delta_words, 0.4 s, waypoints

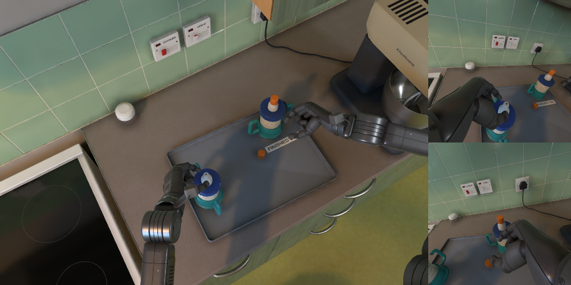R 187 971 525, -71 70 -12, -17 0 99, 21, tips 15 21 124, 16 72 125, 6 43 74, -10 40 66, -21 39 60. L -64 959 373, 61 71 35, 50 0 -86, 16, tips 15 -25 124, 15 -69 125, 6 -43 74, -10 -40 65, -22 -39 59. Base. Camera 1137, -3 90 44, 100 3 0

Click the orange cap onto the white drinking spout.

R left 26 down 73 near 5 tipaway 0 open 1t500499500i500500500m501500500r500500500l501500500 L left 30 up 78 near 33 tipaway 2 ccw 14 tipright 2 close 1t500501500i499500500m500500499r500499501l500500500 B500500500
